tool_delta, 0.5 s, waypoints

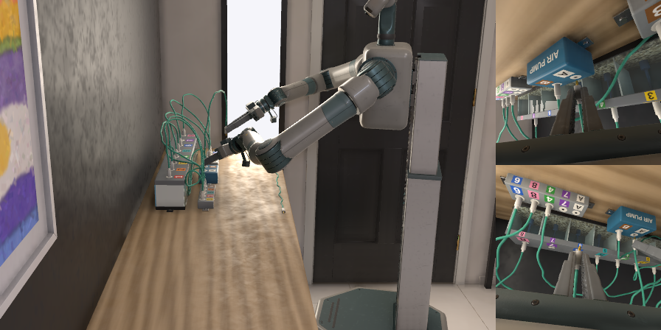R -83 645 2688, -83 53 -16, 19 0 -98, 12. L -168 738 2482, -70 52 48, -56 0 -83, 12. Base. Camera 827, 0 29 96, 100 -1 0

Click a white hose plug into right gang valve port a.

R500500500500500500488 L512500508500501500488 B500500500
